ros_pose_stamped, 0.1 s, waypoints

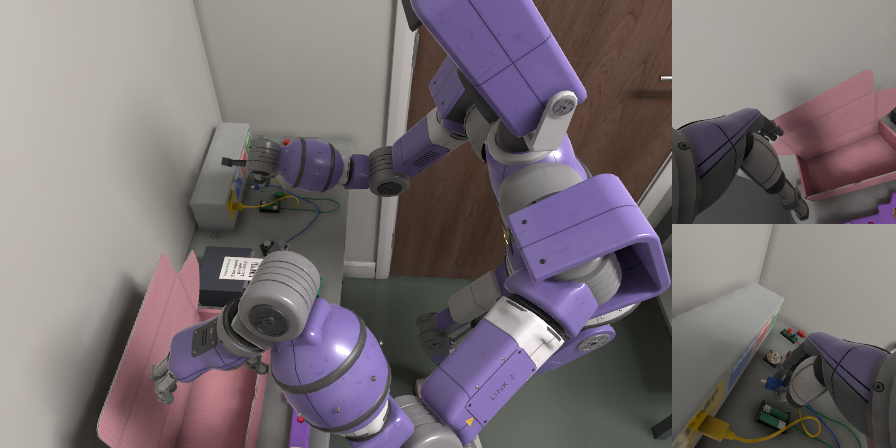R 513 -392 69, 15 -2 -99, -21 -98 -1, 6, tips 14 35 124, 25 58 126, 7 56 125, -10 42 57. L 545 250 369, 0 0 -100, -100 0 0, 96, tips 15 12 123, 21 -106 124, 4 -106 125, -13 -107 122. Base. Camera 405 531 987, -6 -64 -77, -99 11 -2
right_pose: {position: {x: 0.5133, y: -0.3917, z: 0.0689}, orientation: {x: 0.991, y: -0.106, z: 0.077, w: 0.004}}
right_gripper: {position: 0.0065}
right_thumb: {thumb_x: 0.0140, thumb_y: 0.0355, thumb_z: 0.1241}
right_index: {index_x: 0.0248, index_y: 0.0575, index_z: 0.1260}
right_middle: {middle_x: 0.0069, middle_y: 0.0563, middle_z: 0.1249}
right_ring: {ring_x: -0.0104, ring_y: 0.0422, ring_z: 0.0567}
left_pose: {position: {x: 0.5445, y: 0.2502, z: 0.3689}, orientation: {x: -0.707, y: 0.707, z: 0.000, w: 0.000}}
left_gripper: {position: 0.0960}
left_thumb: {thumb_x: 0.0150, thumb_y: 0.0120, thumb_z: 0.1231}
left_index: {index_x: 0.0211, index_y: -0.1057, index_z: 0.1242}
left_middle: {middle_x: 0.0040, middle_y: -0.1062, middle_z: 0.1253}
left_ring: {ring_x: -0.0125, ring_y: -0.1069, ring_z: 0.1215}
base: {forward: 0.0000, left: 0.0000, turn_left: 0.000}

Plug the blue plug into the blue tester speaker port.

right_pose: {position: {x: 0.5173, y: -0.3956, z: 0.0640}, orientation: {x: 0.989, y: -0.122, z: 0.080, w: 0.006}}
right_gripper: {position: 0.0000}
right_thumb: {thumb_x: 0.0168, thumb_y: 0.0564, thumb_z: 0.1163}
right_index: {index_x: 0.0221, index_y: 0.0461, index_z: 0.1218}
right_middle: {middle_x: 0.0060, middle_y: 0.0479, middle_z: 0.1208}
right_ring: {ring_x: -0.0104, ring_y: 0.0424, ring_z: 0.0562}
left_pose: {position: {x: 0.5445, y: 0.2506, z: 0.3681}, orientation: {x: -0.707, y: 0.707, z: 0.000, w: 0.000}}
base: {forward: -0.0004, left: -0.0003, turn_left: 0.000}
